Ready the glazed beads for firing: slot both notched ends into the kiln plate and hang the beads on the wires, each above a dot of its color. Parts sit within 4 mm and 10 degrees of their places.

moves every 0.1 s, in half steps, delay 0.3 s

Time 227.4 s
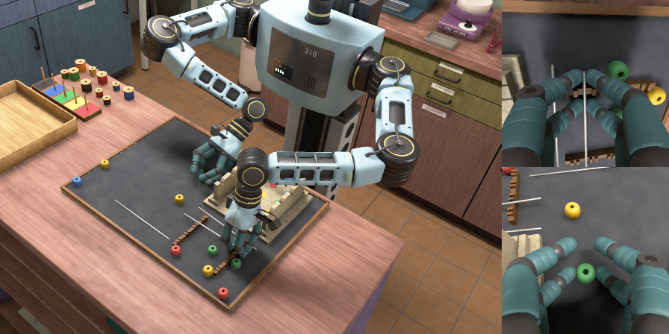C542 R483728492442562447433500574013t519485630i519514630m481518631r481482631e452661548 L508731436494598483440483422000t519507631i519491631m481492631r481507631e588671454

R491472498494504485500t500497501i500504502m500498500r500501500 L504472505502500499500
R485464492490508474500 L509460510503500497500
R480460487485512465500m500497500r500502501 L512446513505500496500
R474460483481516451500 L516434518508500493500
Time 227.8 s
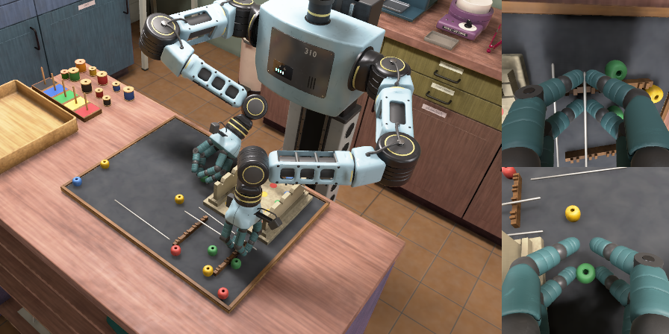C542 R482725492444563447433503574009t519486630i519512629m481518631r481482631e450660551 L508728436494598483440483422000t519507631i519491631m481492631r481507631e588671454

R471464479477520442500m500496499r500503500 L520426519510500491500
R469468478475520436500m500496499r500504499 L525422522512500490500
R467470479475522435500 L526420524514500490500
R467470479474522433500m500495499e469516586 L525426522512500490500
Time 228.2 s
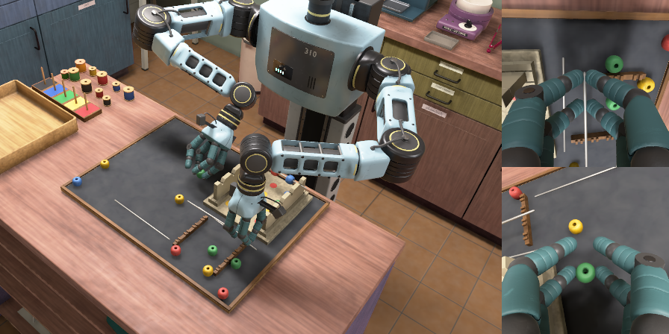C542 R479719489456571445444526578015t519484631i519516631m481518632r481482632e443659561 L511719439497599487439488421000t519507631i519491631m481492631r481507631e589667454

R469470478474522433500r500505498e474516583 L522436519512500490500
R470472477474520433500e481516577 L517452514
R472474475474520433500m500494498r500505498 L512466511507498494500
R472476477474522433500 L507480508
